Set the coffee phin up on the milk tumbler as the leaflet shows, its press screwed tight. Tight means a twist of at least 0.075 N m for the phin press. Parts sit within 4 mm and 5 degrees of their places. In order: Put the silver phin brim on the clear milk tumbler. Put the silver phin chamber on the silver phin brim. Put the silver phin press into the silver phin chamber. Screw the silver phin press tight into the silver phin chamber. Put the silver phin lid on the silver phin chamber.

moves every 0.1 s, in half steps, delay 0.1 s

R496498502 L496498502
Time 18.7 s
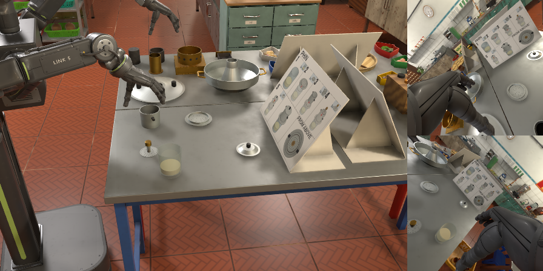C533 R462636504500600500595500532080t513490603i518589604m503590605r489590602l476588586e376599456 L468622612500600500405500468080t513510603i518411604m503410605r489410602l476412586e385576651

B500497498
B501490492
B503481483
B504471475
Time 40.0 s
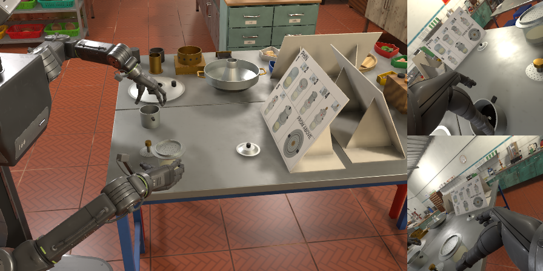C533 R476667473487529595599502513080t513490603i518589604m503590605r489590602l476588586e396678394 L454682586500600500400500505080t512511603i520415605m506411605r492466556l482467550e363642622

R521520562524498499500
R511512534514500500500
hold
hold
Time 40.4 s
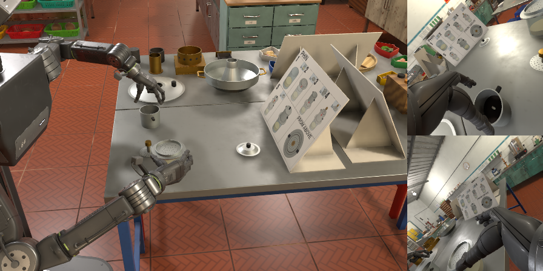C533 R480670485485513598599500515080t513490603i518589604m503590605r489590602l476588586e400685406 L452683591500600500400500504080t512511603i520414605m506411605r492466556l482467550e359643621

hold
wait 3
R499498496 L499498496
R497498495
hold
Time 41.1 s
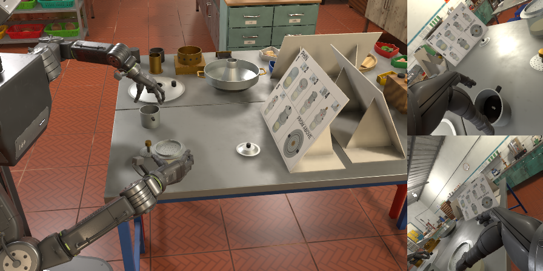C533 R481670486485512598599500515080t513490603i518589604m503590605r489590602l476588586e400686407 L452683591500600500400500504080t512511603i520414605m506411605r492466556l482467550e359643621

hold
hold
R498498498 L498512498e502508498
L498528498
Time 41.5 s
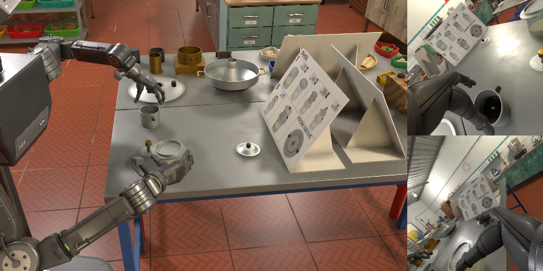C533 R481670486485512598599500515080t513490603i518589604m503590605r489590602l476588586e400686406 L452683591500600500400500504080t512511603i520414605m506411605r492466556l482467550e360643621

L498542500
L496548499
L496546499
L496538497
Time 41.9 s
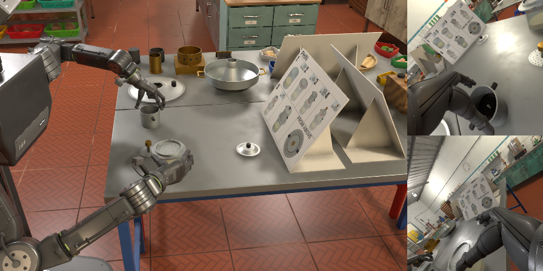C533 R481670485485512598599500515080t513490603i518589604m503590605r489590602l476588586e400686406 L452690591500600500400500504080t512511603i520414605m506411605r492466556l482467550e360644621

L498524498
hold
Li500498499
Li500497499
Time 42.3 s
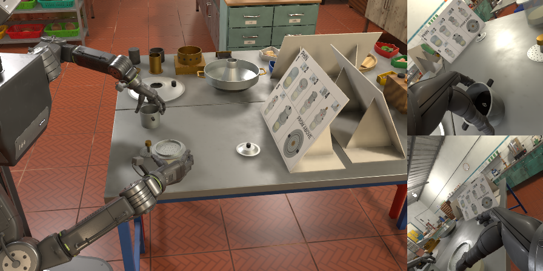C533 R481670485485512598599500515080t513490603i518589604m503590605r489590602l476588586e400685406 L452694591500600500400500504080t512512602i520413605m506411605r492466556l482467550e360644621

Lt501498501
hold
Lt500497501i501500500m500505500
Li500501500
Lm500505500
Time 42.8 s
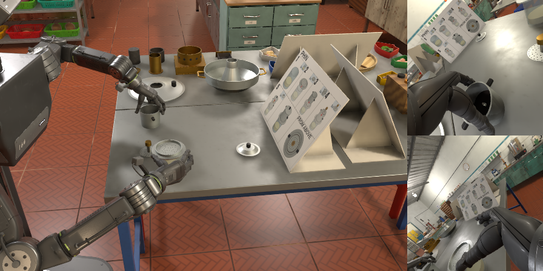C533 R481670485485512598599500515080t513490603i518589604m503590605r489590602l476588586e400686406 L452694591500600500400500504080t513511603i520410604m506412605r492466556l482467550e360644621

Lm500505500
Lm500505500
Lt500498501i500501501m500501500
Lt500491503i500508502m500503500r500500499l501500499
Lt500489503i500509502m500504500r500500498l500500498
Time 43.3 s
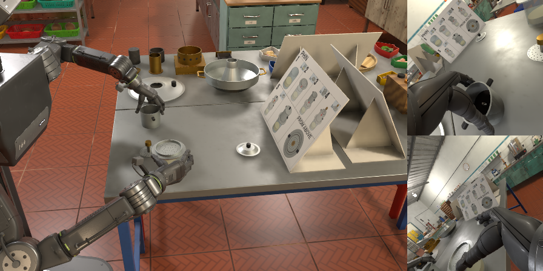C533 R481670485485512598599500515080t513490603i518589604m503590605r489590602l476588586e400686406 L452694591500600500400500504080t513510603i520411604m506417605r492466556l482467550e360644621

L498490498r500500497
L498474498500502500500t500491502m500506501l500500498e502504498
L502454484500506500500t500491502m500507501r500500498l500500498e506500503
L509436463500512500500t500488502i500506501m500509500r500500498e525492508
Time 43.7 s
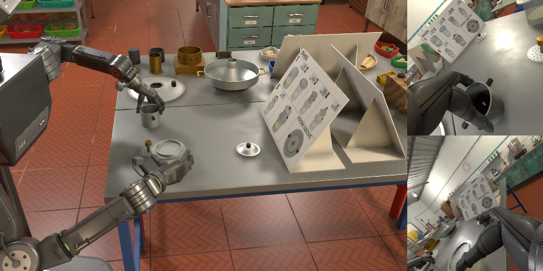C533 R481670486485512598599500515080t513490603i518589604m503590605r489590602l476588586e400686406 L452693591500600500400500504076t513506605i520417605m506417605r492466553l482467548e360644621

L517428436500520500500t500487502m500509500r500500498l501499498e549484513
L525430415500528500500t499486502i499506501m500510499r500500498
L529434399500534500500t499485502i499507501r500499498l500499498
L530436391500538500500t500484502m500511499
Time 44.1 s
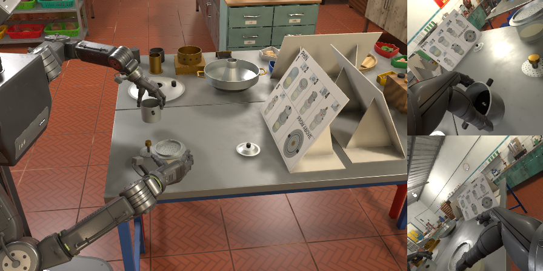C533 R481670485485512598599500515080t513490603i518589604m503590605r489590602l476588586e400685406 L455683583500600500401500514074t513505605i520418606m506418605r492466551l482466546e366642623

L531438387500538500500
L531438385500538500500t501483502i499508501m500512499r500499498l500500498
L533442386498538500500
L533448384498538500500
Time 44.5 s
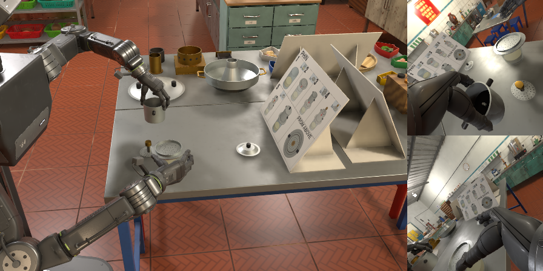C533 R481670486485512598599500515080t513490603i518589604m503590605r489590602l476588586e400686406 L461673565499600501406499534073t512504605i520418606m506418605r492465549l482465544e384633624

L534456380498540500500
L534464378498540498500t500484502m500512500r500499499l500499500e616430454
L536474376498540498500
L536482376498540498500
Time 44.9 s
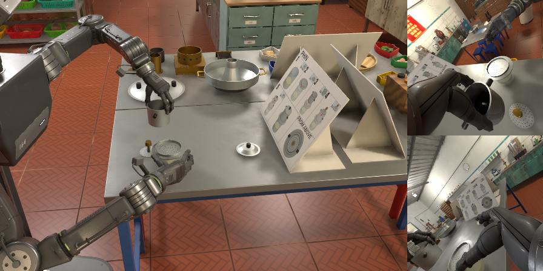C533 R481670486485512598599500515080t513490603i518589604m503590605r489590602l476588586e400686406 L467665545499600501416499555073t513504605i520419605m505419605r492465548l482465543e404622619

L534492380498538500500
L533500388498536500500
L528504403498530500500
L521506424498524498500
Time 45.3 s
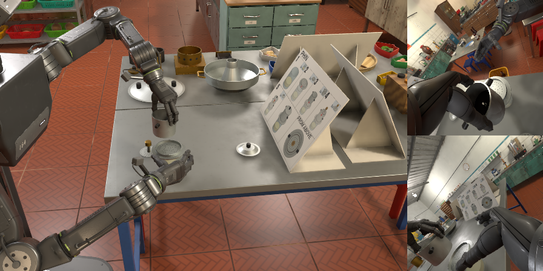C533 R481670485485512598599500515080t513490603i518589604m503590605r489590602l476588586e400686406 L473663525499600501431499572073t513504605i520419605m505419605r492464547l481465543e422613608

L513504449498516498500e538488461
L506502473
hold
hold
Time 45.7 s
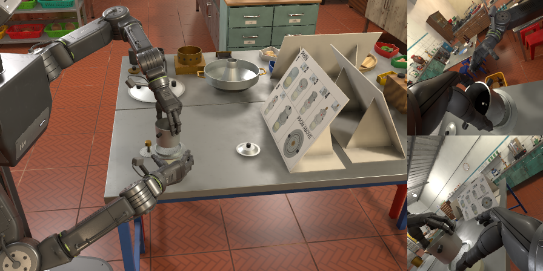C533 R481670485485512598599500515080t513490603i518589604m503590605r489590602l476588586e399686406 L476664515500600501439499579073t513504605i520419605m505419605r492464547l481465543e429611600

hold
hold
Lt499484502i500507501
hold
hold
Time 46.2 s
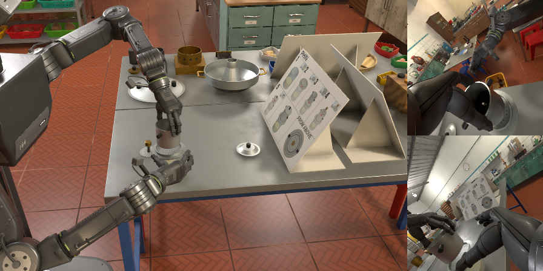C533 R481670485485512598599500515080t513490603i518589604m503590605r489590602l476588586e399686406 L476664515500600500439500579073t512504605i520419605m505419605r492464547l481465543e430611600

hold
hold
L496510501502500498500
L494522501503500496500
L494530501
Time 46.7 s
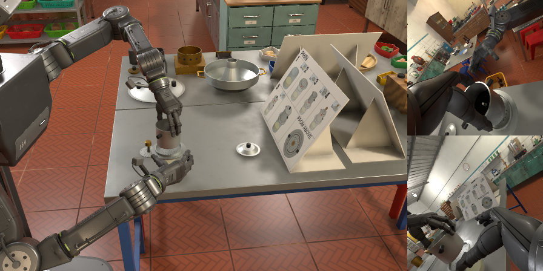C533 R481670485485512598599500515080t513490603i518589604m503590605r489590602l476588586e399685406 L476665515500600501439500579073t512504605i520419605m506419605r492464547l481465543e430611600

L494530501502500498500
L496526501
L496522499
L498514500
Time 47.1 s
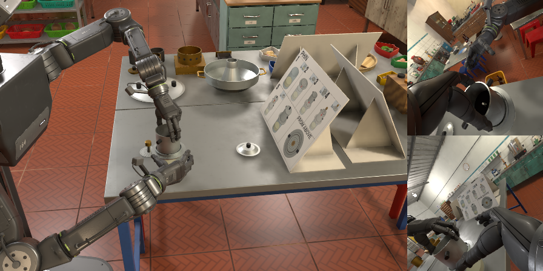C533 R481670485485512598599500515080t513490603i518589604m503590605r489590602l476588586e399685406 L476670515501600502439499579073t512504605i520419605m506419605r492464547l481465543e430613600

hold
Lt501485502
hold
L498502500
hold
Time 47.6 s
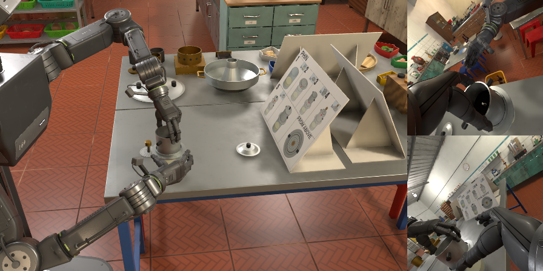C533 R481670485485512598599500515080t513490603i518589604m503590605r489590602l476588586e399685406 L476671515502600501439500579073t512505605i520419605m506419605r492464547l481465543e430614600

R496500501500504500500 Lt500492502i499504501m500506501
R490500503500510500500 Lt499500500i500500501m500500501
R481500507500518500500 Lt500501500i500499500m500499500
R470500510500526500500 Li500499500m500498500
R461500515500532500500 L498494500t501500500i500499500m500498499
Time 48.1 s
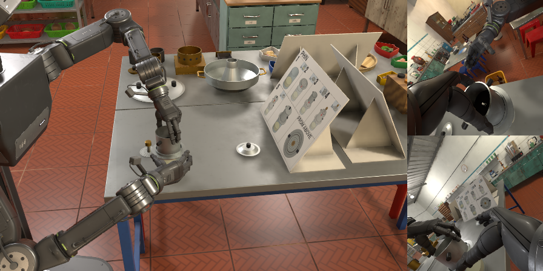C533 R480670486490513599600500510080t513490603i518589604m503590605r489590602l476588586e398686405 L476671515502600501439500579078t512508604i520417606m506418606r492464547l481465543e430614600

R455498520500538498500 L498482500t501500500i500498500m500497500
R452496521502540498500 L498466500t500502500i500495499m500494500r500500501l501502502
R452496521502544498500 L498450500m500495500r500502505l500501502
R453498519502546500500 L496446499r500501504l500501503
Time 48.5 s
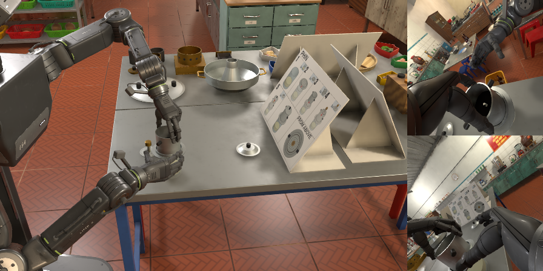C533 R474670489510513599600500490080t513490603i518589604m503590605r489590602l476588586e388692408 L476669515501600502439499579080t513509604i520414605m506414606r492464547l482465543e430613600

R453500517502546500500e404564630 L498452500t500501500l500501502
R457500516500546500500e412546621 L498466500r500500502l501502503
R459502516500542500500e420528606 L498480500l501501503
R465500515500536500500e435516588 Ll501501502
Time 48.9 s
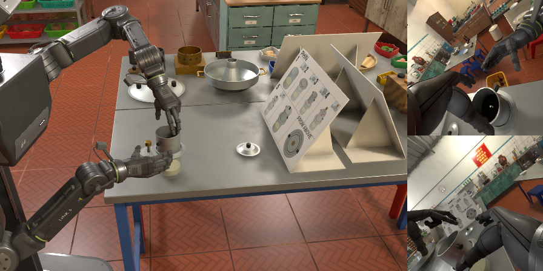C533 R467670492534512593594500465080t513490603i518589604m503590605r489590602l476588586e373703427 L476662515501600502439499579080t512511603i520411604m506411605r492465552l482467546e429610601

R472500512500528500500e448508567 Lr500500502
R481498507500518500500e467504546 Ll500500501
R489500504500510500500e482502524
Lr500500501
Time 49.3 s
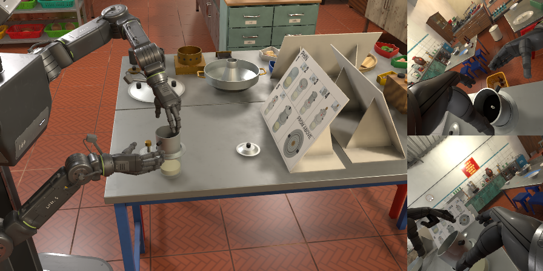C533 R463670494551512585586500449080t513490603i518589604m503590605r489590602l476588586e363706440 L476660516501600502439499579080t512511603i520411604m506411605r492466554l482468549e429610601

Ll500500501
hold
Lr500501501
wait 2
L490488511t500495501i500505501m500505500
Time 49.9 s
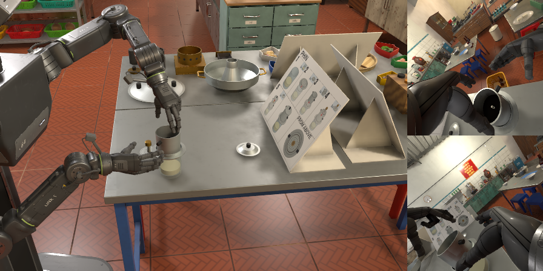C533 R462670494552512585585500448080t513490603i518589604m503590605r489590602l476588586e362706441 L476660515501600502439499579080t512511603i520411604m506411605r492466556l482468550e429610601

L478476525t500489501i500511501m500511500
L463462549t500489501i500512501m500511500e449498545
L450456567t500487500i500512500m500511500
L437462588t500488500i500511500m500512500
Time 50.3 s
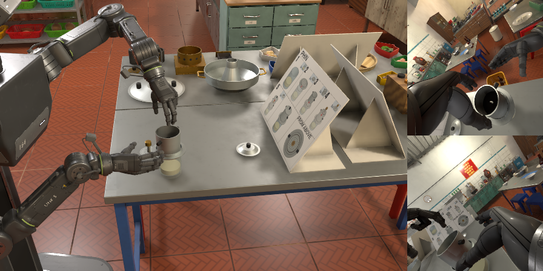C533 R463670494552512585585500448080t513490603i518589604m503590605r489590602l476588586e362706441 L472657521502600502439500579066t512500604i520422606m506421605r492466556l482468550e425610604

L429482597500500502500t500488500i500511500m500512500
L432522593t500488500i500511500m500512500
L442564580t500496500i500501500m500501500
L457600558499500504500t501491499i499503499m500503499r500500498l500499499
